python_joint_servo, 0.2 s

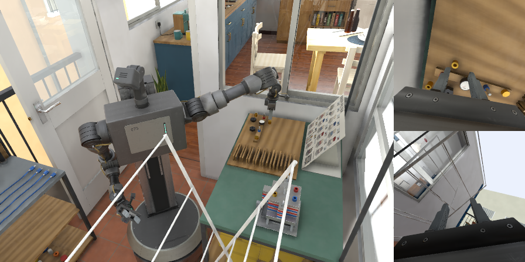R joints -33 -4 0 109 -21 47 116, 344 -173 786, 81 19 56, -31 -67 68, 50. L joints 152 67 61 81 63 25 -15, -43 787 862, 0 -1 -100, 81 -58 1, 43. Torso joints 624. Base. Camera 1220 -91 1862, -77 23 -59, 33 94 -6
right.servo_j([-0.582, -0.062, 0.001, 1.895, -0.369, 0.819, 2.020])
right.gripper.move(0.050)
left.servo_j([2.652, 1.165, 1.062, 1.412, 1.096, 0.443, -0.270])
left.gripper.move(0.043)
torso.move(0.624)
base.move(0.000, 0.000, 0.000)

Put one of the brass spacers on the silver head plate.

right.servo_j([-0.582, -0.063, 0.001, 1.894, -0.369, 0.819, 2.020])
left.servo_j([2.661, 1.216, 1.042, 1.365, 1.103, 0.415, -0.270])
